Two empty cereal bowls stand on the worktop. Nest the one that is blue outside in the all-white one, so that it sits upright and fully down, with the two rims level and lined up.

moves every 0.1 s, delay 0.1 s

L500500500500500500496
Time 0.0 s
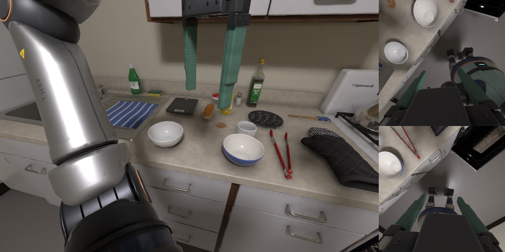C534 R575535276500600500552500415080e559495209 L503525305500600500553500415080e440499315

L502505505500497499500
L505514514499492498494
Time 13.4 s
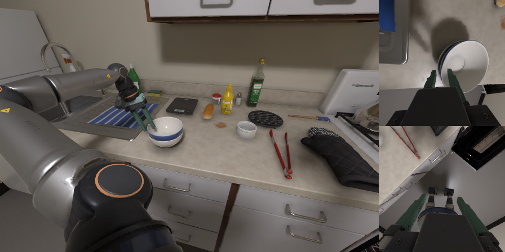C534 R574535276500600500552500415080e559495209 L453588373531595501595469503037e406532307

L490470499500499500540
L489464499500500500534
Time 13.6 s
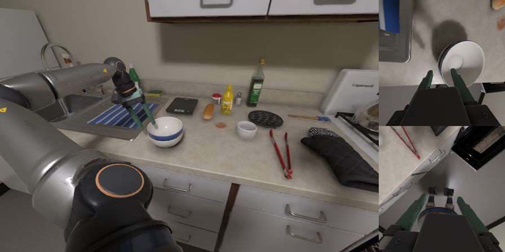C534 R574535276500600500552500415080e559495209 L452583373531595501595469503050e406532307

L488461500
L488462500
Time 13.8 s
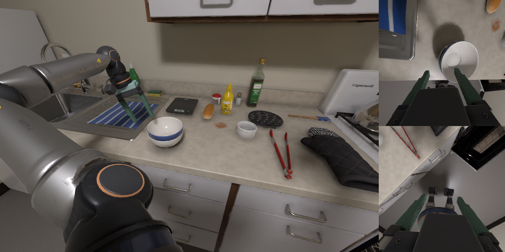C534 R575535276500600500552500415080e559495209 L449575373531595501595469503068e406530306

L490468500
L493478500
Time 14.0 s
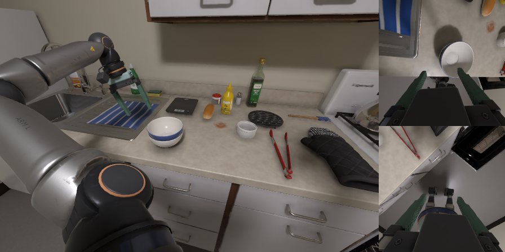C534 R575535276500600500552500415080e559495209 L446565373531595501595469503080e407527306

L496489500
L499497500
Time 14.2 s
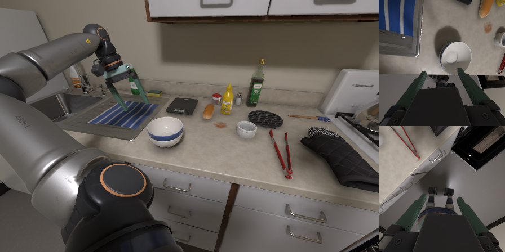C534 R574535276500600500552500415080e559495209 L445562373531595501595469503080e408527306

hold
hold
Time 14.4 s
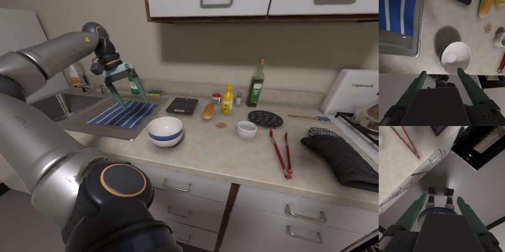C534 R574535276500600500552500415080e559495209 L445562373531595501595469503080e408526306

hold
hold
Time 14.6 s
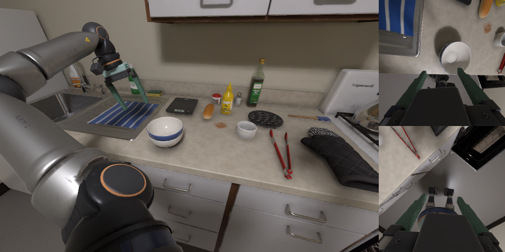C534 R574535276500600500552500415080e559495209 L445562373531595501595469503080e408526306

hold
L499501500
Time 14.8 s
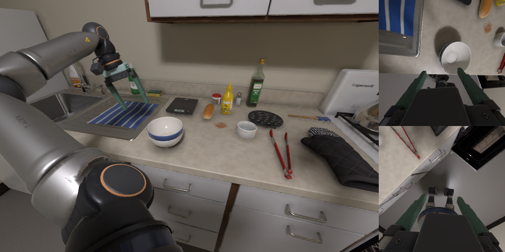C534 R574535276500600500552500415080e559495209 L445562373531595501595469503080e408526306

hold
hold
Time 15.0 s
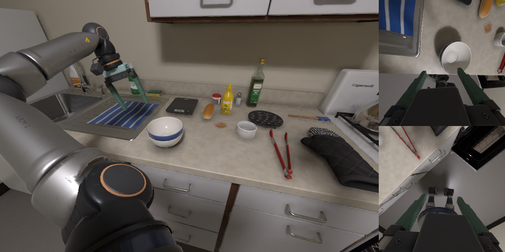C534 R574535276500600500552500415080e559495209 L445563373531595501595469503080e408527306

hold
hold
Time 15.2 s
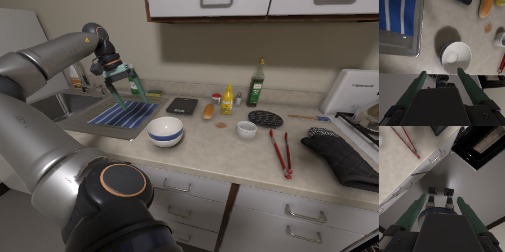C534 R574535276500600500552500415080e559495209 L445563373531595501595469503080e408527306

hold
hold
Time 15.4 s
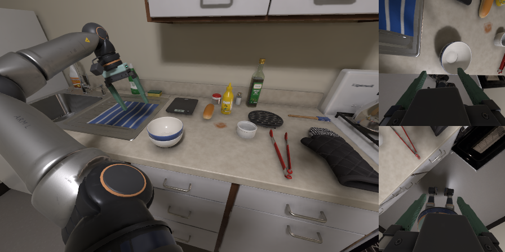C534 R574535276500600500552500415080e559495209 L445563373531595501595469503080e408527306

hold
hold
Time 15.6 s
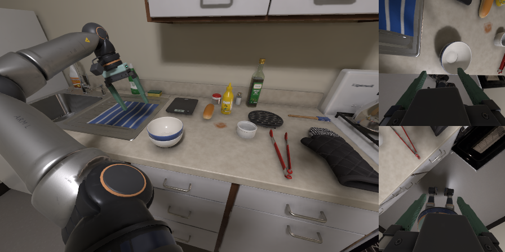C534 R574535276500600500552500415080e559495209 L445563373531595501595469503080e408527306

hold
hold
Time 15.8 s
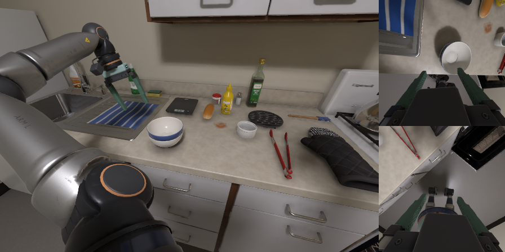C534 R575535276500600500552500415080e559495209 L445563373531595501595469503080e408527306

hold
hold
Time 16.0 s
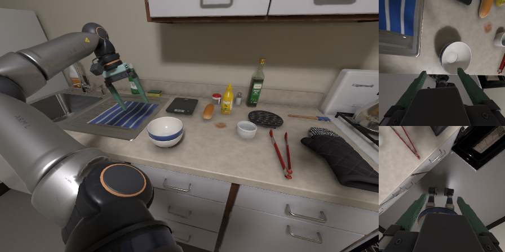C534 R575535276500600500552500415080e559495209 L445563373531595501595469503080e408527306

hold
hold
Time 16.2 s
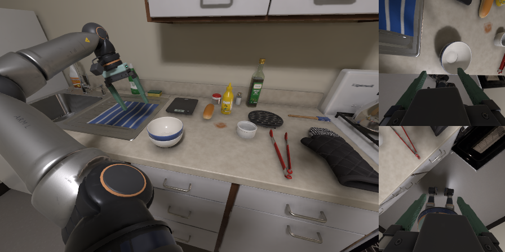C534 R574535276500600500552500415080e559495209 L445563373531595501595469503080e408527306

hold
hold
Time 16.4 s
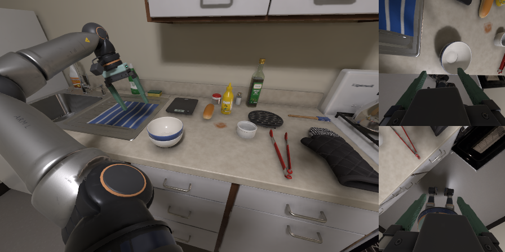C534 R574535276500600500552500415080e559495209 L445563373531595501595469503080e408527306

done
